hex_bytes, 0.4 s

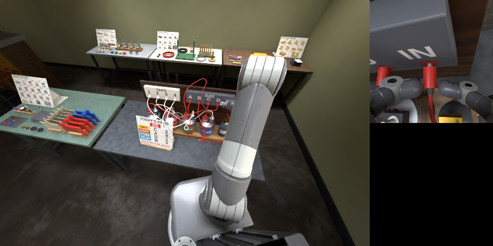R 334 680 714, -10 75 66, 92 32 -23, 20, tips 0 -24 158, 30 99 175, 0 19 160, -30 98 174. Base. Camera 1729, 0 77 64, 100 0 0

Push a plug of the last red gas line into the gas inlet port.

7D68087AC800800800E0080080D7FC8008C37708008008008008C1774800800800
